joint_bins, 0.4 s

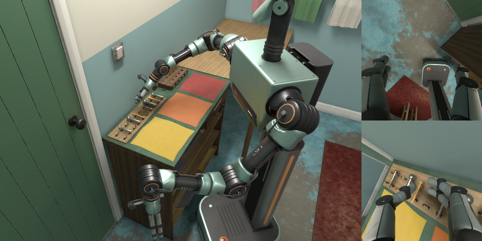R joints -23 74 98 75 -27 115, 511 -498 902, 66 14 -74, -20 -91 -35, 22, tips 0 -20 145, 12 19 147, -12 19 147. L joints 28 0 88 0 -115 90, 545 237 894, 0 0 -100, 0 -100 0, 126, tips 0 75 145, 12 -74 147, -12 -74 147. Torso joints 741. Base. Camera 581 764 1828, -19 -73 -66, -97 24 1

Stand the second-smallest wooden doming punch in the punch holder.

155 119 122 117 49 147 44 128 128 128 128 128 128 128 128 128 128 128 128 128 128 128 255 128 128 128 128 128 128 128 128 128 128 128 128 128
